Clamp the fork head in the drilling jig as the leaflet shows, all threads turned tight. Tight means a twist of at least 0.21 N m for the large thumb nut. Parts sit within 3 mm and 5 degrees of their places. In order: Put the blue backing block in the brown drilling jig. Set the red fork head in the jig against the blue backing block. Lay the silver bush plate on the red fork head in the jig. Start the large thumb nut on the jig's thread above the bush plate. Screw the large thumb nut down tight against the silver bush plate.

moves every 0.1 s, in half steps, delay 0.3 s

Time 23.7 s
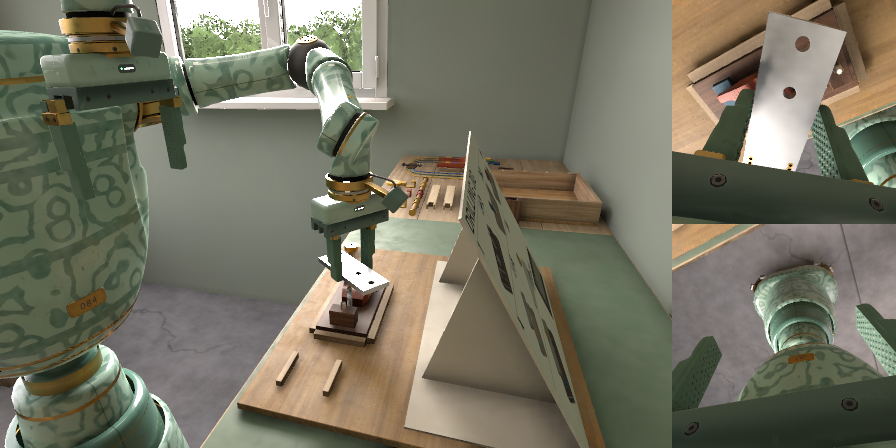C523 R448535363499600500452499412110e408473303 L509584395500600500411500454047e494507463

L498500500500580500500
L498504502500550498500
L498508502
L500508500500502500500
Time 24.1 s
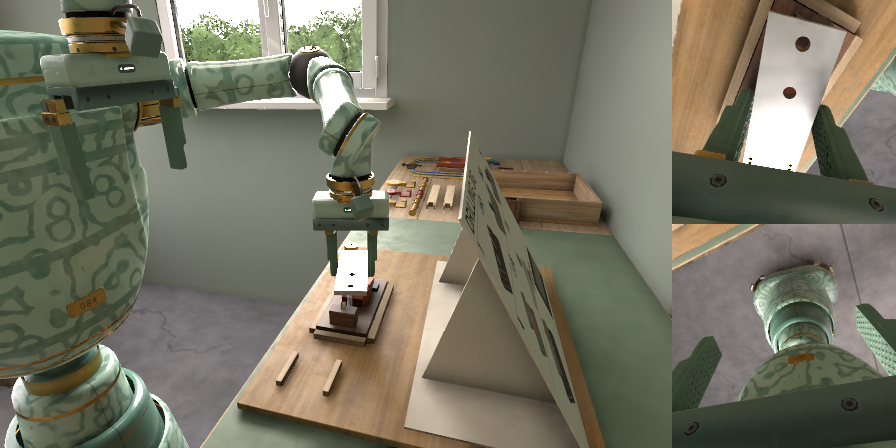C523 R448535363499600500452499412110e408473303 L509584395500600501402499517047e494511464

L500504500
hold
L498500500
hold
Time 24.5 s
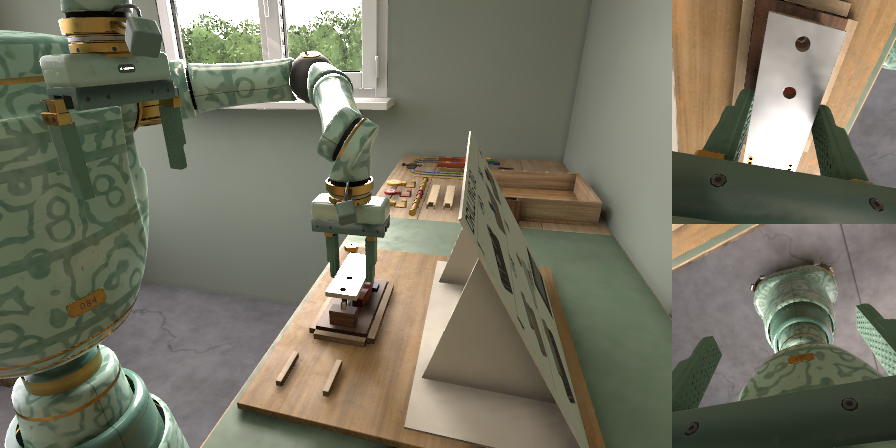C523 R448535363499600500452499412110e408473303 L509586395500600500405500532047e494514465

hold
L498502500
L498506500
L498510500
L498510500
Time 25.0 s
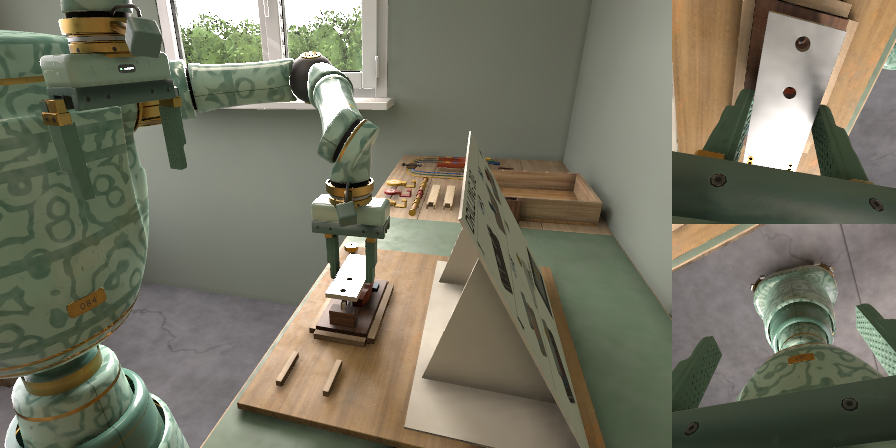C523 R448535363499600500452499412110e408473303 L509587395500600500405500531047e494514465

hold
hold
hold
L500504500
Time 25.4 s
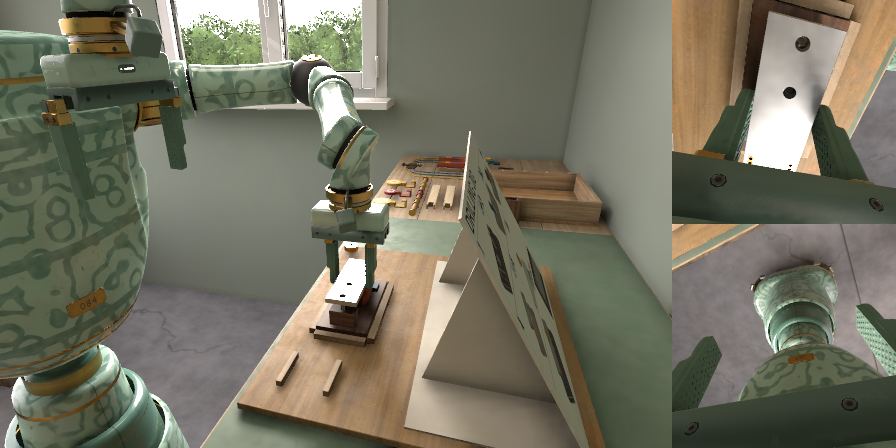C523 R448535363499600500452499412110e408473303 L509589395500600500405500531047e494515464

L500510500
L500512502
L498510502
L498508500
L498506500
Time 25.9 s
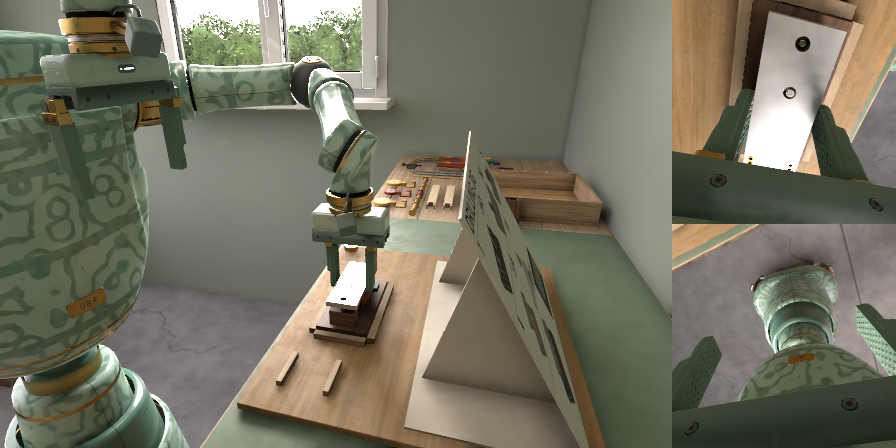C523 R448535363499600500452499412110e408473303 L509590395500600500405500531047e494516464

hold
L500500500
hold
hold
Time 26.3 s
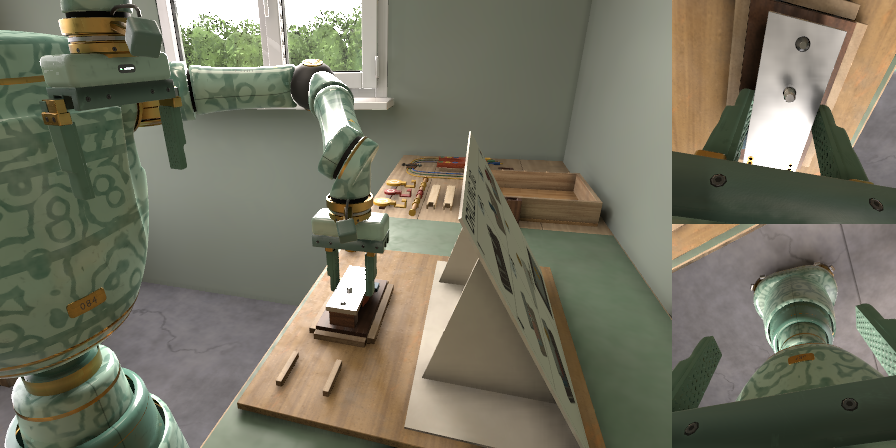C523 R448535363499600500452499412110e408473303 L509593395500600500405500531047e494517464

L498498500500500500515
hold
hold
hold
L500496504
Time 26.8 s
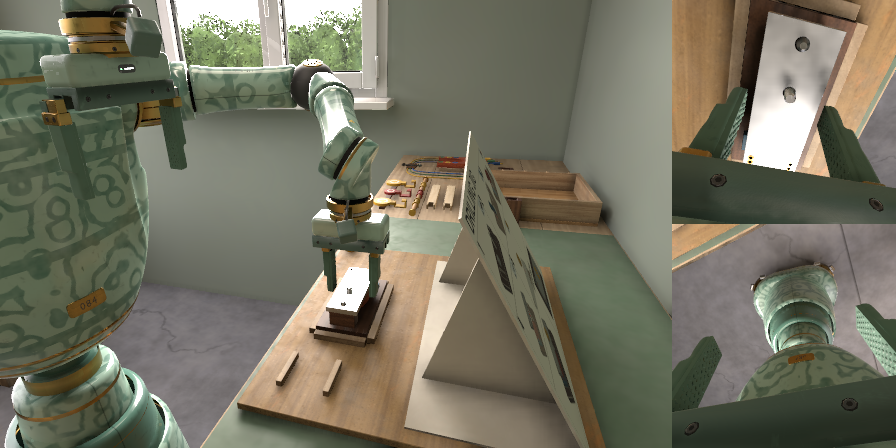C523 R448535363499600500452499412110e408473303 L509593395500600500405500531062e494517464

L501480518
L500464538498498500500e490474542
L499470570498484500500
L500488596500468500500
L502500608502462500500
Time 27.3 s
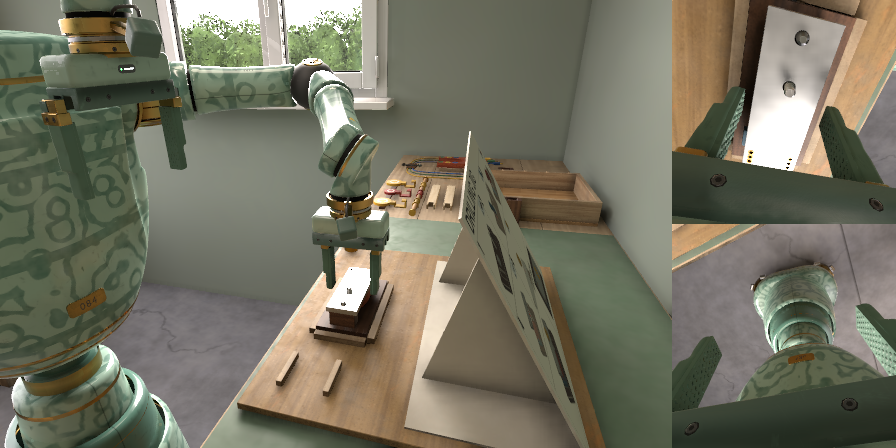C523 R448535363499600500452499412110e408473303 L509591397500600500405500532062e494516466

L502506608502462502500
L500508608500462502500
L500512606500462500500
L500516608502460500500
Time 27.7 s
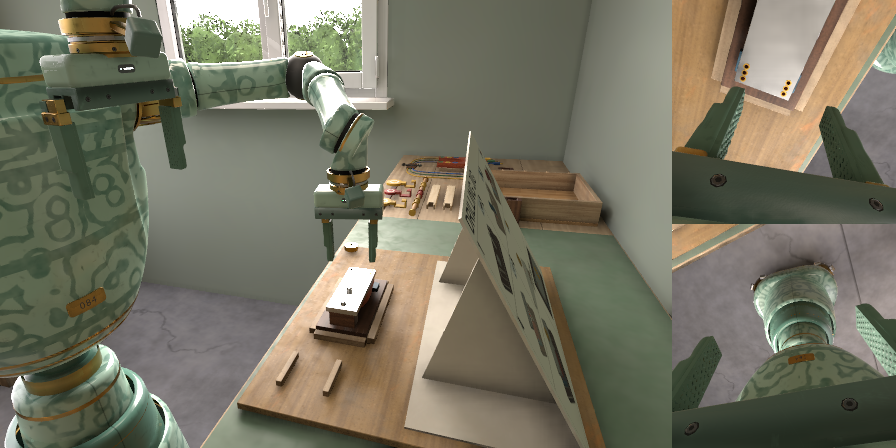C523 R448535363499600500452499412110e408473303 L510587415500600500401501512062e488514483

L502518602502460500500
L502520586500462500500
L501520562500462500491
L499512534502456500500
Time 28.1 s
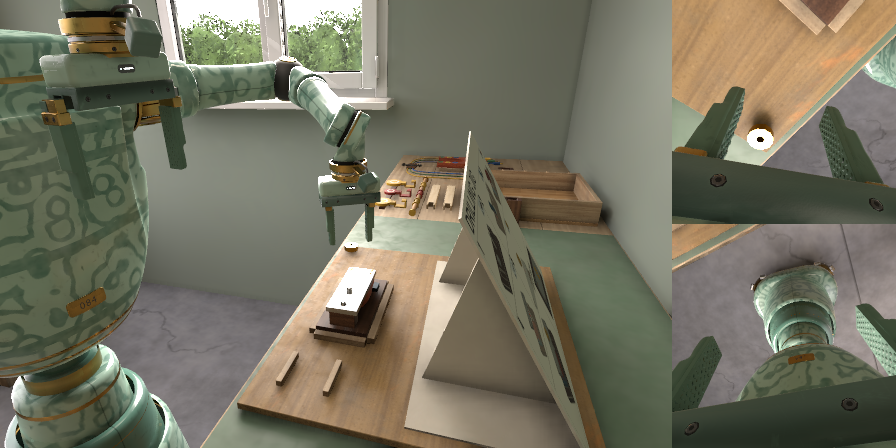C523 R448535363499600500452499412110e408473303 L510590439500600500401500483062e476516501

L500506510500452500493
L500508500500470500500
L500514498
L498510500
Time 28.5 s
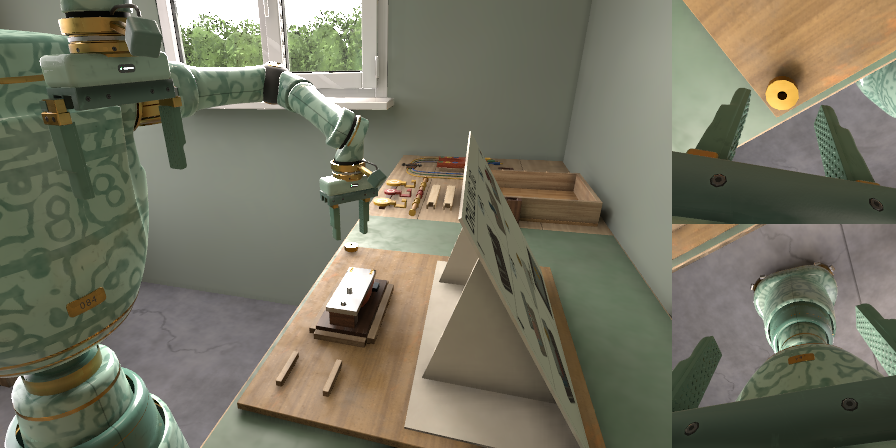C523 R448535363499600500452499412110e408473303 L511594453500600500412500453053e468519510

hold
hold
hold
L502512498
